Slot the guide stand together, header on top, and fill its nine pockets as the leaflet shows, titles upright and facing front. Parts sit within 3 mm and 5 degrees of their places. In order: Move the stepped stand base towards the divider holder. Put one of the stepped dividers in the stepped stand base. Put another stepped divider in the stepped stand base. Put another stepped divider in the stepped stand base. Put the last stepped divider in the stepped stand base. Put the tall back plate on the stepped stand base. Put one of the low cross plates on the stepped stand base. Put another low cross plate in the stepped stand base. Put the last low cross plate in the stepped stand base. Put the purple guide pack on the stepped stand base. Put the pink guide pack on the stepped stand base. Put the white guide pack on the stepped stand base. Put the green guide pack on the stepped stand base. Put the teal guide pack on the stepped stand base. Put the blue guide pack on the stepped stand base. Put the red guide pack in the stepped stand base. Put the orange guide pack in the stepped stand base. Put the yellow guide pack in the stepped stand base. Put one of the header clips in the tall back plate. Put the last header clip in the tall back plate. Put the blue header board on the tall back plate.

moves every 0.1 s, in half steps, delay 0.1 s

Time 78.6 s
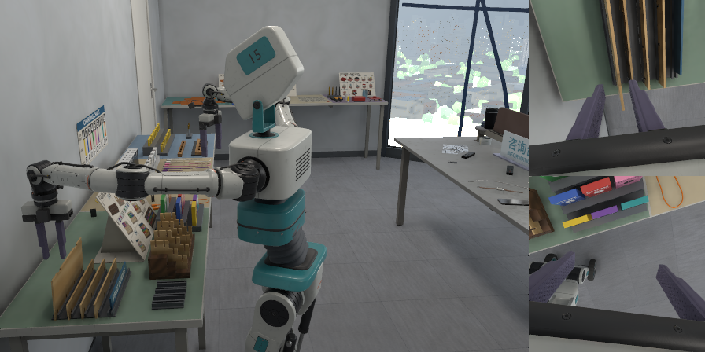C518 R439638760500600500534500594128e512587768 L338671577501600500600499508038e409603553

hold
hold
hold
L498518501
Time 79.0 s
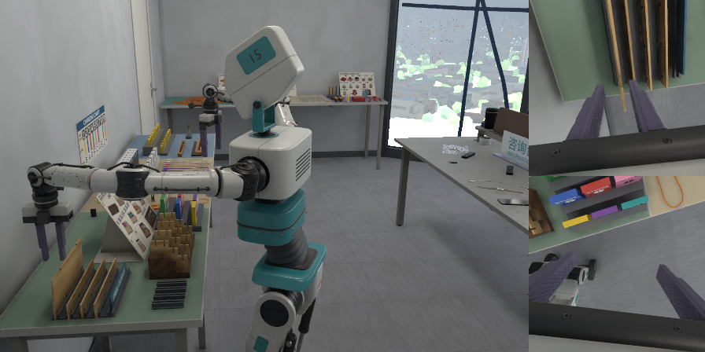C518 R439638760500600500534500594128e512587768 L338672577500600500600500508038e409603553

L497538499
L499554498
L500560500
L500556500
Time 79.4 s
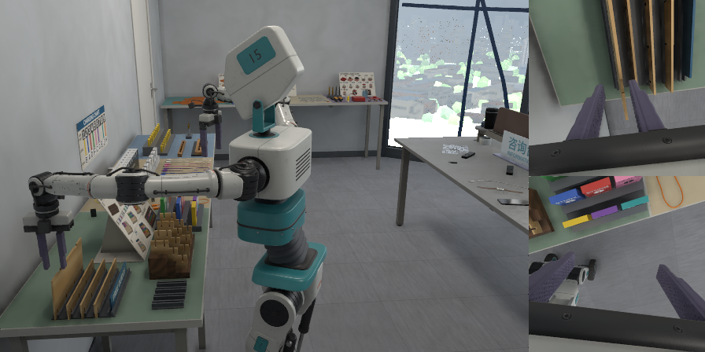C518 R439638760500600500534500594128e512587768 L338681577500600500600500508038e409606553

L500548500
L500534500
L500520500
L498508501
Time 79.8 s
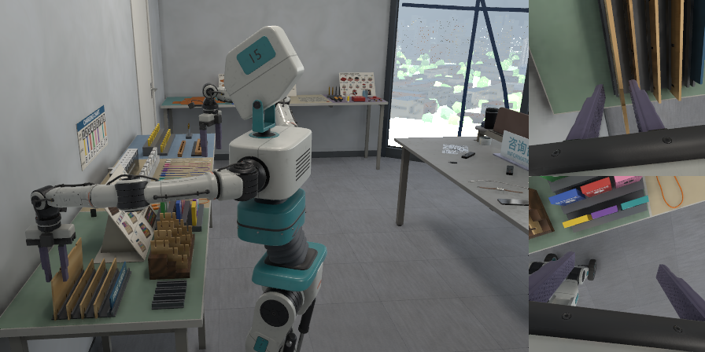C518 R439638760500600500534500594128e512587768 L338690577500600500600500508038e408611553

hold
hold
L500500500500500500462
hold
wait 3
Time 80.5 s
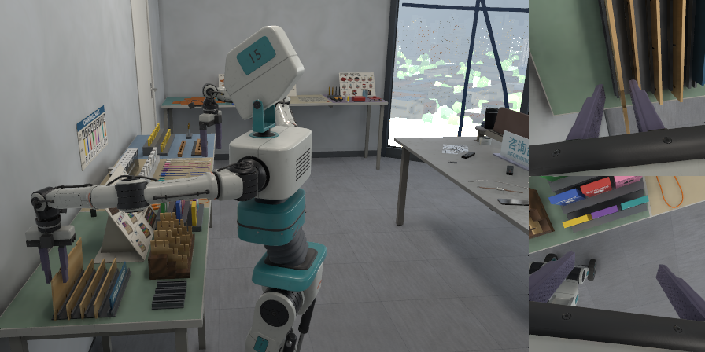C518 R439638760500600500534500594128e512587768 L338691577500600500600500508038e408612554

hold
hold
hold
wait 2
L500478500
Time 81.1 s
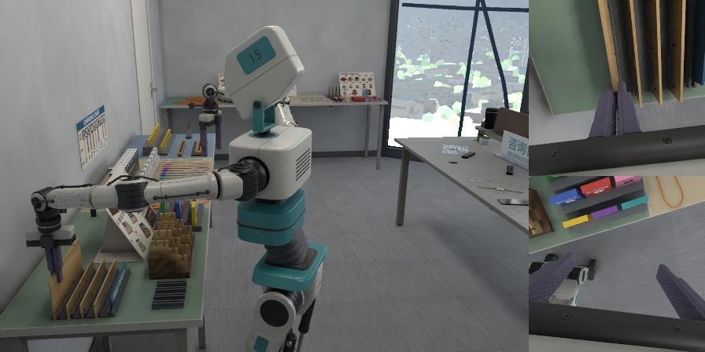C518 R439638760500600500534500594128e512587768 L338691577500600500600500508004e408612554

L500452500e501476497
L500422500e502462496
L501402502e503458498
L501394502e502452506
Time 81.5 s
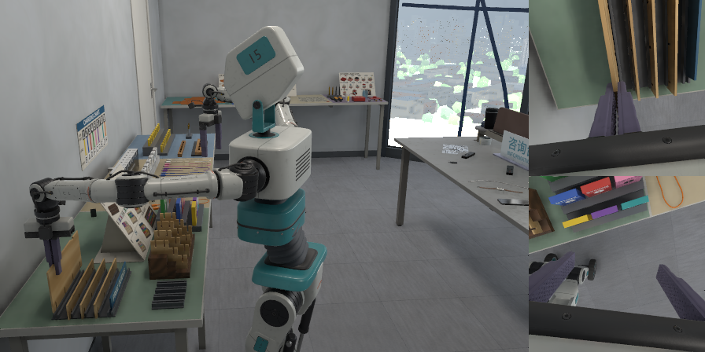C518 R439638760500600500534500594128e512587768 L338681577500600500600500508004e409607553

L504394502
L506392505
L508394509
L511396512
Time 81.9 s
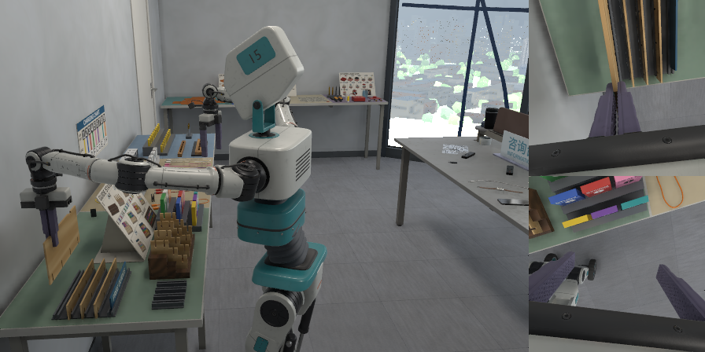C518 R439638760500600500534500594128e512587768 L339658577500600500600500508004e410597554

L515396514
L519396521
L525400526e508448529
L531404532
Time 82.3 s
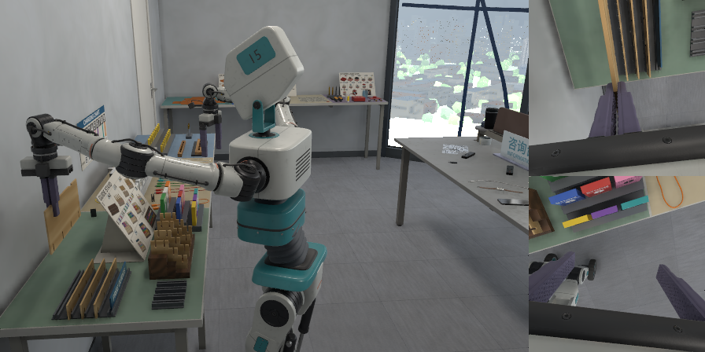C518 R439638760500600500534500594128e512587768 L342634581500600500600500508004e411588559

L539410539
L550422548
L558434557
L564452565e522460497
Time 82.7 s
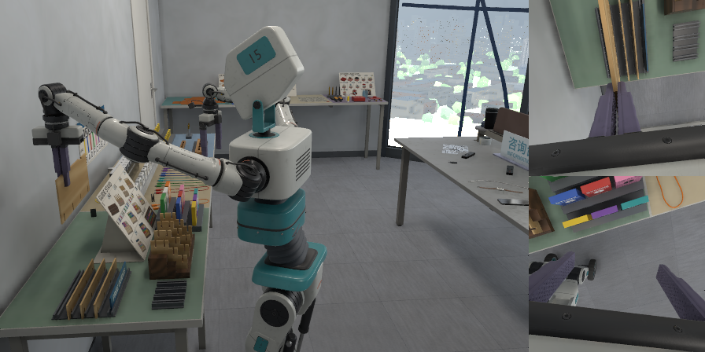C518 R439638760500600500534500594128e512587768 L350615590499600500600501508004e414578563

L570470571e530454494
L574486573e523468491
L575500575e514484493
L576508576e508490497
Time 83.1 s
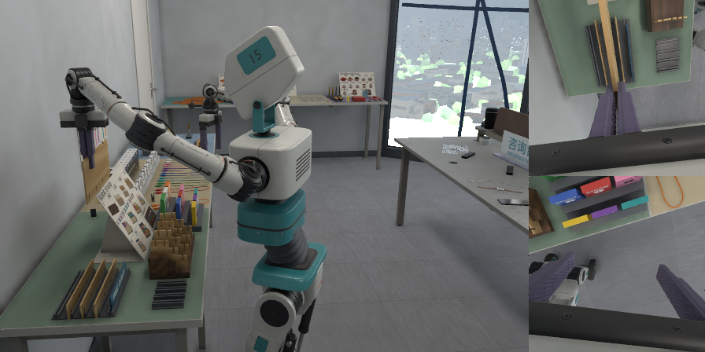C518 R439638760500600500534500594128e512587768 L365607605499600499600501508004e419570562

L576512576e505492504
L574520576e503492508
L572532574e501494512
L567546570e496500512
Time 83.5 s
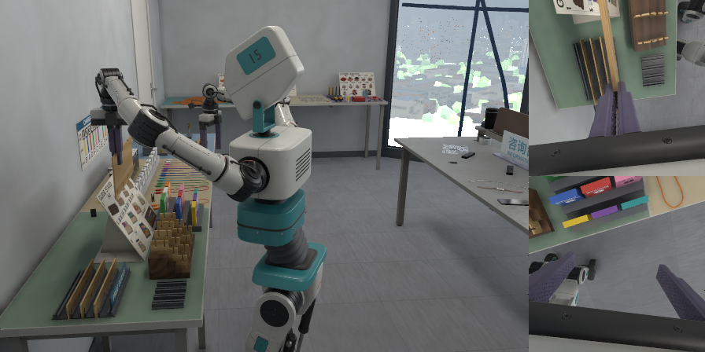C518 R439638760500600500534500594128e512587768 L382610621499600499600501508004e420568563

L560560563e492506513
L552574554e488512511
L545584544e485518510
L534594535e477532509
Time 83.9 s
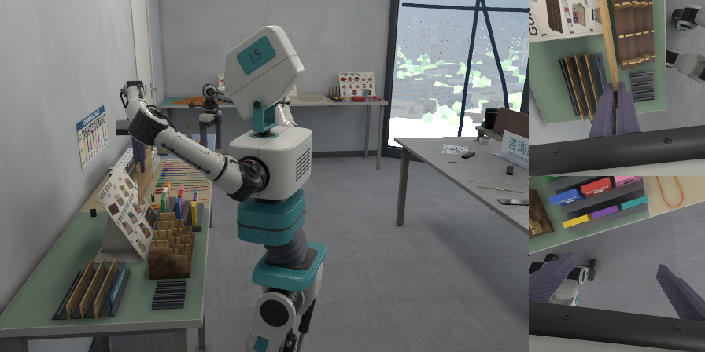C518 R439638760500600500534500594128e512587768 L395623635499600499600501508004e419568566

L522598526
L515592514
L509580506
L505558504
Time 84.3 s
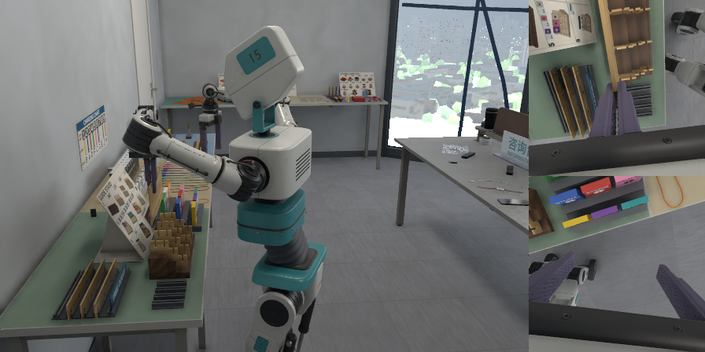C518 R439638760500600500534500594128e512587768 L400644641500600499600500508004e414575568

L501538502
L498522501
L500512500e501500497
L500504500e502496499
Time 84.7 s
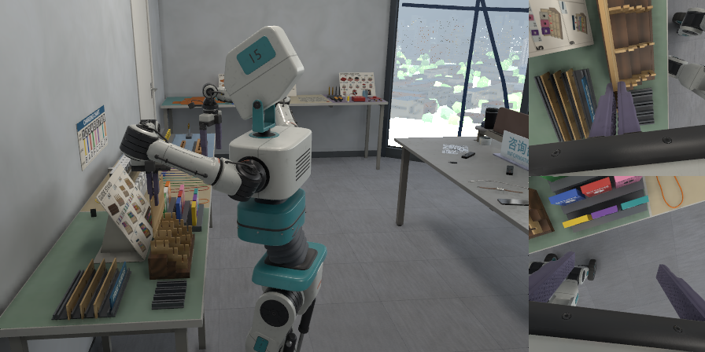C518 R439638760500600500534500594128e512587768 L401654641500600499600500508004e412579568

Le502498499
L500500500
hold
L500500500
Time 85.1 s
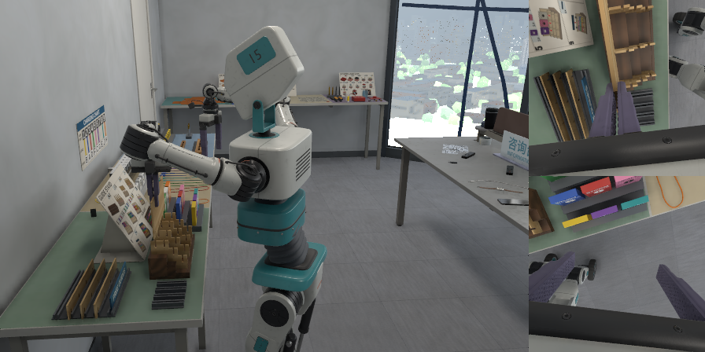C518 R439638760500600500534500594128e512587768 L401654641500600499600500508004e412579568

L500504500503500501500
L500508500
L499510498502500499500
L500512500
L500510500
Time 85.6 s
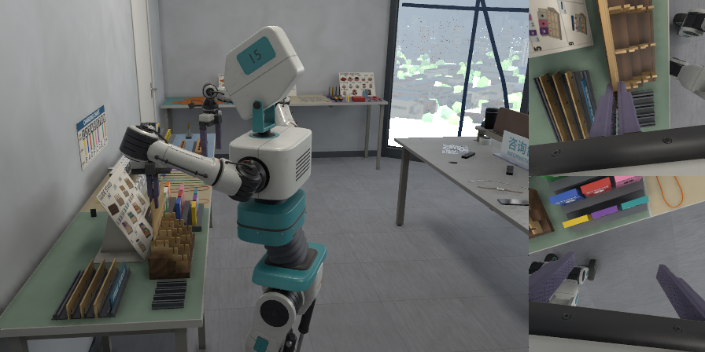C518 R439638760500600500534500594128e512587768 L401656641500600500600500508004e412580567

L500510500
L500510500
L500510500
L500510500
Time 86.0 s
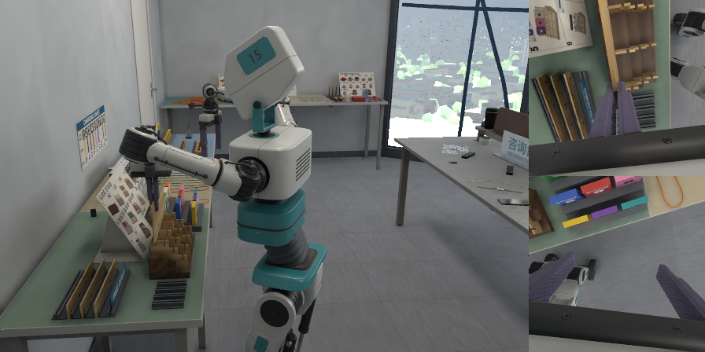C518 R439638760500600500534500594128e512587768 L401658641500600500600500508004e411581567

L500510500
L500510500
L501510502
L501510502
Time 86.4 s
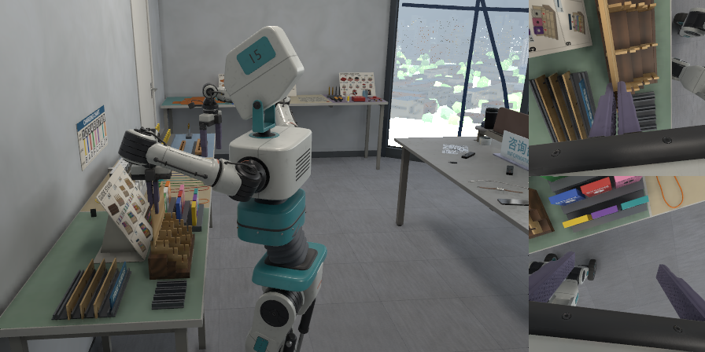C518 R439638760500600500534500594128e512587768 L401661641500600500600500508004e411582567

L500510500
L500512500
L500512500
L500510500
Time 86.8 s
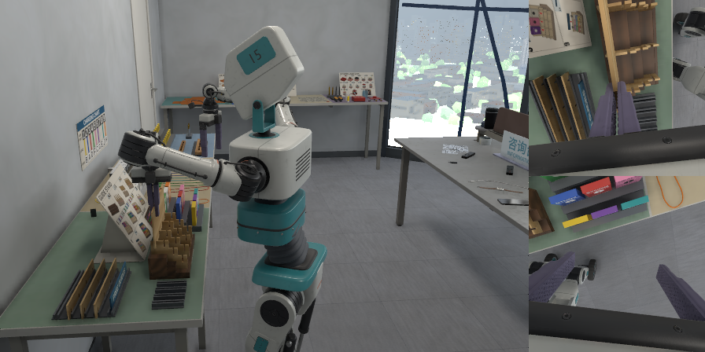C518 R439638760500600500534500594128e512587768 L401664641500600501600500508004e410583568

L500510500
L500510500
L500510500
L500510500e501496502
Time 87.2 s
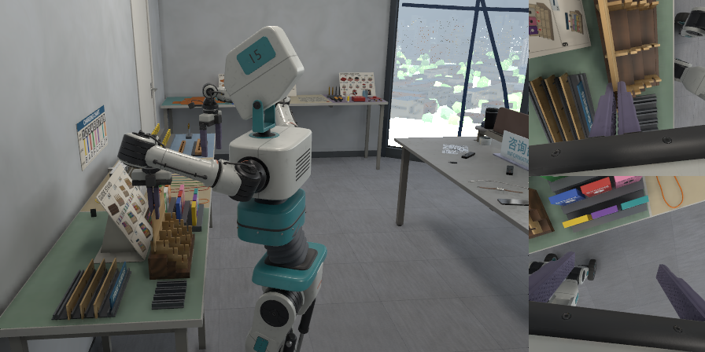C518 R439638760500600500534500594128e512587768 L401666641500600500600500508004e410585568

L500510500
L501510502
L500510500
L500510500
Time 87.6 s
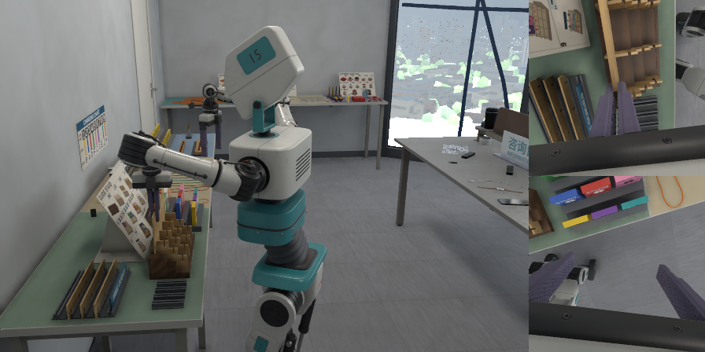C518 R439638760500600500534500594128e512587768 L401669641500600500600500508004e410585568

L500510500
L500510500
L500508500
hold
